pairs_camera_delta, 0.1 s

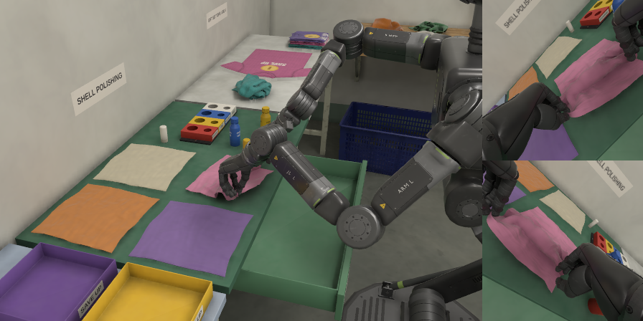R 72 -2 1458, 0 86 50, -96 -15 25, 11, tips 13 33 123, 23 57 127, 2 62 127, -13 61 122, -29 65 111. L -12 81 1304, 0 86 51, 85 27 -46, 0, tips 15 -41 125, 22 -52 126, 2 -47 124, -13 -47 122, -28 -49 109. Base. Camera 1553, -1 -87 -50

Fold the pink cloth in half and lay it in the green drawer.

R: position x=+5 y=+2 z=-4 grip=+39 thumb thumb_x=+1 thumb_y=-20 thumb_z=+0 index index_x=+1 index_y=+22 index_z=+0 middle middle_x=+1 middle_y=+15 middle_z=-2 ring ring_x=+1 ring_y=+14 ring_z=-1 little little_x=+1 little_y=+16 little_z=-1 | L: position x=+5 y=-11 z=-9 rotation rx=+0.0 ry=+0.0 rz=+0.0 thumb thumb_x=+6 thumb_y=-41 thumb_z=-24 index index_x=-4 index_y=+27 index_z=-14 middle middle_x=+3 middle_y=+9 middle_z=-5 little little_x=+0 little_y=-1 little_z=+0 | base forward=+0 left=+0 turn_left=+0.0
